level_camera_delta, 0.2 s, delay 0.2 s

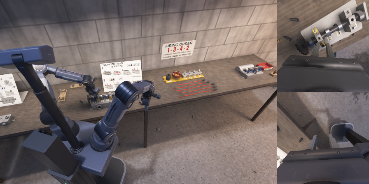R 51 852 745, 0 100 0, -27 0 -96, 40. L -393 893 920, 8 98 20, 94 0 -34, 22. Base. Camera 1037, -1 68 73, 100 2 0

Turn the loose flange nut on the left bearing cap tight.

R500500500 L498492500497485501497 B500500500
